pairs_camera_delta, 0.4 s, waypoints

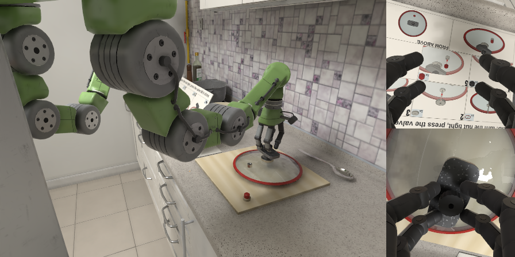R 275 63 918, 3 92 39, -75 28 -60, 20, tips 19 -18 147, 18 18 147, -18 18 146, -18 -18 147. L -189 -133 1080, 42 69 59, -58 -30 76, 60, tips 18 38 146, 18 -38 146, -18 -38 146, -18 38 146. Base. Camera 1429, -3 -92 -39

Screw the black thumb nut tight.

R: position x=+0 y=+0 z=+0 rotation rx=-1.5 ry=-47.0 rz=-20.4 grip=+1 thumb thumb_x=-1 thumb_y=+0 thumb_z=+1 index index_x=+0 index_y=+0 index_z=+0 middle middle_x=+0 middle_y=+0 middle_z=+0 ring ring_x=+0 ring_y=+0 ring_z=+0 | L: position x=+0 y=+0 z=+0 grip=+1 thumb thumb_x=+0 thumb_y=+0 thumb_z=+0 ring ring_x=+0 ring_y=+0 ring_z=+0 | base forward=+0 left=+0 turn_left=+0.0
